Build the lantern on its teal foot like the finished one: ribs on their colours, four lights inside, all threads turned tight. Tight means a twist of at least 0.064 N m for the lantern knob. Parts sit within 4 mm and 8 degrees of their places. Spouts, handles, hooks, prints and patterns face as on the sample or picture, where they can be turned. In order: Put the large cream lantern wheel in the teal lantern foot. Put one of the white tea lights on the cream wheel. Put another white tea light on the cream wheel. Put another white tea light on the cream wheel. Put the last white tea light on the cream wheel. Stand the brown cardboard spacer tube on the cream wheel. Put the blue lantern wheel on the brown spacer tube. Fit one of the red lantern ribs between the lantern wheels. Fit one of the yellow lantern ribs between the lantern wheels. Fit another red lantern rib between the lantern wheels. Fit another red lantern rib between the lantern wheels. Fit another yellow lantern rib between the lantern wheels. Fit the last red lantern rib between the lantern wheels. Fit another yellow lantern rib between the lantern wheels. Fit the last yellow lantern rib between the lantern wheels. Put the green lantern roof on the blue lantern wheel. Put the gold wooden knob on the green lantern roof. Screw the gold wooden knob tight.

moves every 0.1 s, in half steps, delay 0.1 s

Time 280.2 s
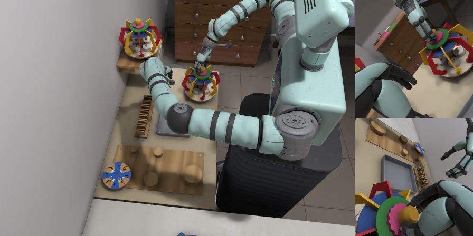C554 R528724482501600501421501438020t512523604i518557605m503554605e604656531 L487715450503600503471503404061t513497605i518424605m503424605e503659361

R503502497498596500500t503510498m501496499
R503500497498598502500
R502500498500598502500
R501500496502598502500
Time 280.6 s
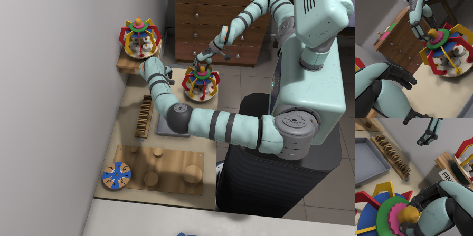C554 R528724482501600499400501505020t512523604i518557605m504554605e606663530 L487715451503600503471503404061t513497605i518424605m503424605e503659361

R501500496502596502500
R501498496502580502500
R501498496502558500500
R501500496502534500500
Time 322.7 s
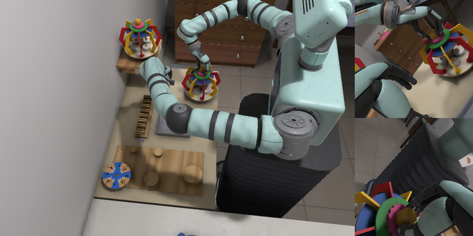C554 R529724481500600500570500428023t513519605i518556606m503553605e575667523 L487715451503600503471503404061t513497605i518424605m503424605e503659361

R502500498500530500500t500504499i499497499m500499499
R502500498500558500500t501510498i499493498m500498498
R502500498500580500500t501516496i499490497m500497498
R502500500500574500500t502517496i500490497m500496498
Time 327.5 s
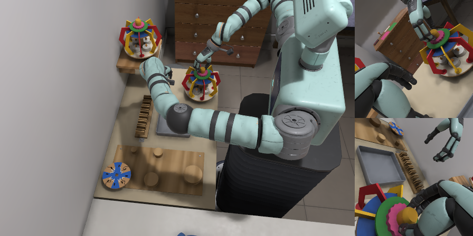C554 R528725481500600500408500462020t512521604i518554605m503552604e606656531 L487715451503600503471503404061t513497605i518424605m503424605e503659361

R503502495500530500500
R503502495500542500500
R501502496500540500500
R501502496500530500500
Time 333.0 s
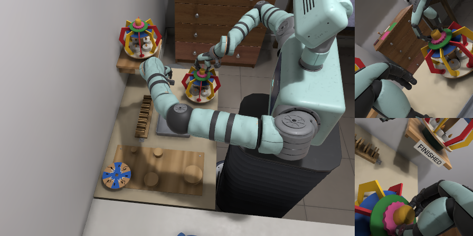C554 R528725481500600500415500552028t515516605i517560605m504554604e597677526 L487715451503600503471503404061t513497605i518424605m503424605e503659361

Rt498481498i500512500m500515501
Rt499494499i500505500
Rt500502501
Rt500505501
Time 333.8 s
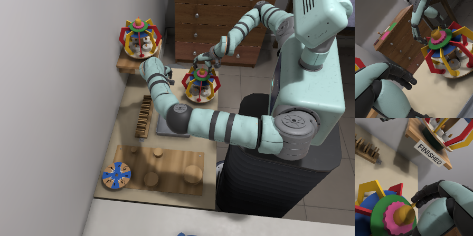C554 R528725481500600500415500552060t513503604i517576605m504575606e597677526 L487715451503600503471503404061t513497605i518424605m503424605e503659361

R502488498
R500480498
R498468500
R498456509
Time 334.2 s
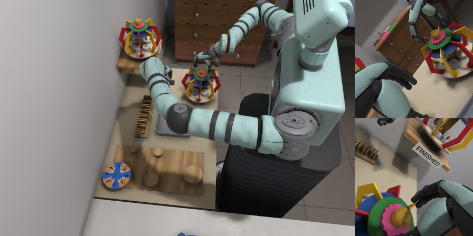C554 R528722481500600499415500552060t513503604i517576605m504575606e597676527 L487715451503600503471503404061t513497605i518424605m503424605e503659361

R495446524
R496444546
R503450569
R516462584
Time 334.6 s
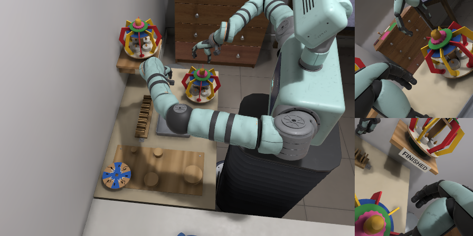C554 R527712490500600499415500552060t513503604i517576605m504575606e599666529 L487715451503600503471503404061t513497605i518424605m503424605e503659361

R531476594
R537486594
R539492586
R536496570
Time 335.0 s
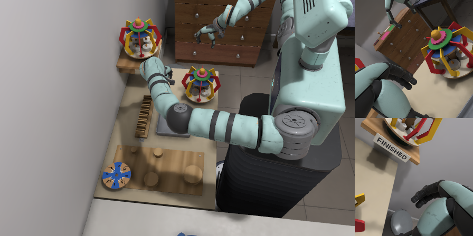C554 R534708510500600500415500552060t513503604i517576605m504575606e616642529 L487715451503600503471503404061t513497605i518424605m503424605e503659361

R525498550
R516500527
R508498510
hold
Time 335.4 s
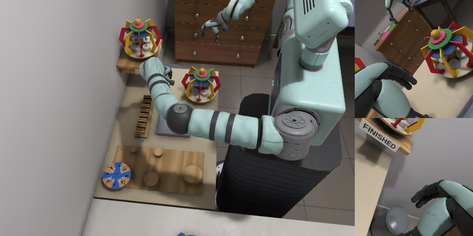C554 R538708520500600500415500552060t513503604i517576605m504575606e620625524 L487715451503600503471503404061t513497605i518424605m503424605e503659361

hold
hold
hold
hold
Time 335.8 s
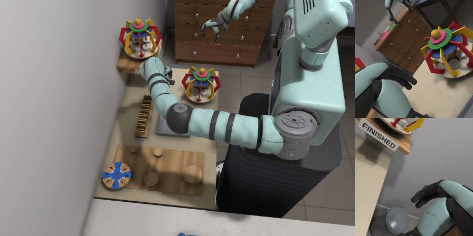C554 R538708520500600500415500552060t513503604i517576605m504575606e620625523 L487715451503600503471503404061t513497605i518424605m503424605e503659361

hold
hold
hold
hold
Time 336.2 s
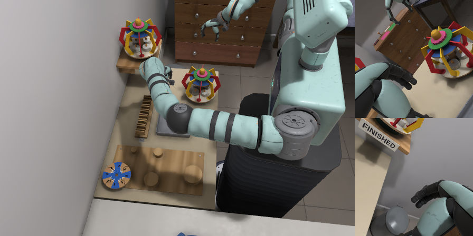C554 R538708520500600500415500552060t513503604i517576605m504575606e620625524 L487715451503600503471503404061t513497605i518424605m503424605e503659361

done
